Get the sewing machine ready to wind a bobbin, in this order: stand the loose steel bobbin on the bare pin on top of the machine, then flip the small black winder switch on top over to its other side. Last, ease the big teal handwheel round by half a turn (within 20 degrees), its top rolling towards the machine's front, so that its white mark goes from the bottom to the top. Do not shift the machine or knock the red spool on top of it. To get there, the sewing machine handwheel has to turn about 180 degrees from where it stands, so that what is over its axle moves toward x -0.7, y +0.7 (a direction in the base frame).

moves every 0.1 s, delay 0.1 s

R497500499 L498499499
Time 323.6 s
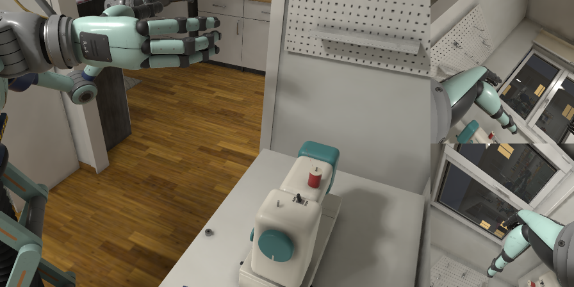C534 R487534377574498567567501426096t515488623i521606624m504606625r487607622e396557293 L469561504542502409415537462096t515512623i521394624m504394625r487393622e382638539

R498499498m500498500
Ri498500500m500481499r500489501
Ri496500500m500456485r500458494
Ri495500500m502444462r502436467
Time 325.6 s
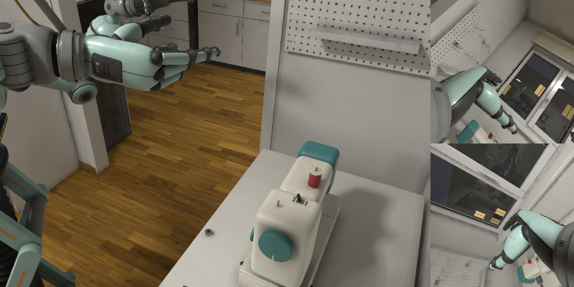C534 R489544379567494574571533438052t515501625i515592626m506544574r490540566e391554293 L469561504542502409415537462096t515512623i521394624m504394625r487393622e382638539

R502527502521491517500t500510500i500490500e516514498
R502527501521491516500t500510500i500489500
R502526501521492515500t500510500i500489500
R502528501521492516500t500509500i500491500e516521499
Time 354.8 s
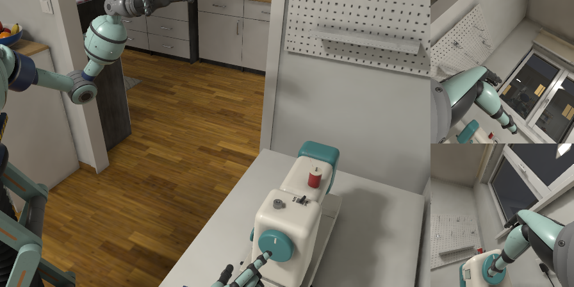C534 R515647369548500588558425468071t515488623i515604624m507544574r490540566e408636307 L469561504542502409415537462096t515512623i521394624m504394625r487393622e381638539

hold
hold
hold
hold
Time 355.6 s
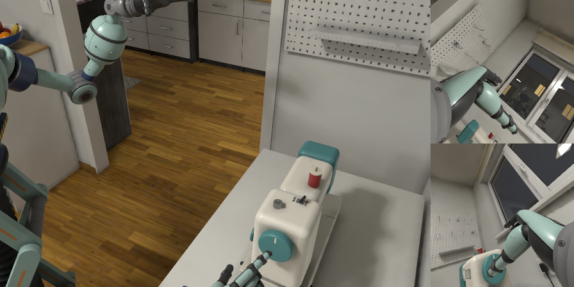C534 R515647369548500588558425468071t515488623i515604624m507544574r490540566e408636307 L469561504542502409415537462096t515512623i521394624m504394625r487393622e381638539

hold
hold
hold
hold
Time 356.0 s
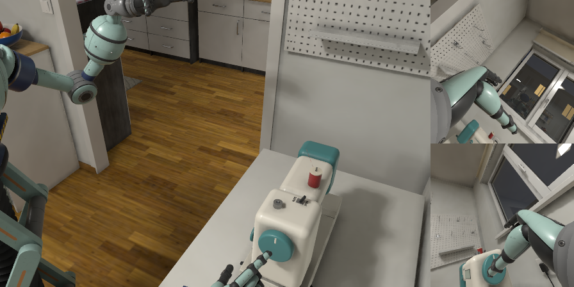C534 R515647369548500588558425468071t515488623i515604624m507544574r490540566e408636307 L469561504542502409415537462096t515512623i521394624m504394625r487393622e381638539

hold
hold
hold
hold
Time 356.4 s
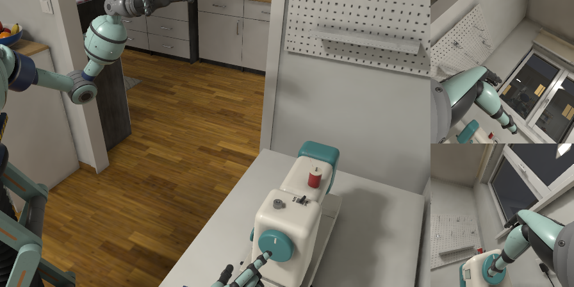C534 R515647369548500588558425468071t515488623i515604624m507544574r490540566e408636307 L469561504542502409415537462096t515512623i521394624m504394625r487393622e381638539

done
